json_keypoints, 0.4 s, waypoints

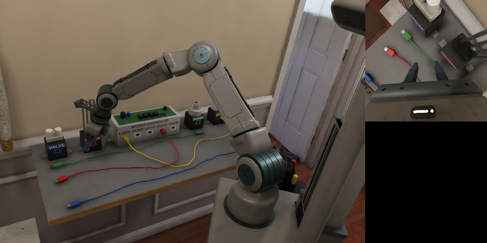R 670 -116 82, 34 4 -94, 10 -99 0, 41. Base. Camera 186 769 779, 14 -85 -50, -97 -21 10
{"arm": {"points": [629.9, -120.9, 194.9, 667.1, -86.2, 82.0, 673.4, -146.7, 81.9]}, "base": [0.0, 0.0, 0.000]}

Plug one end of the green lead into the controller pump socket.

{"arm": {"points": [701.4, -92.4, 185.9, 721.4, -44.4, 73.6, 753.3, -96.1, 73.6]}, "base": [-0.1, 0.0, 0.000]}
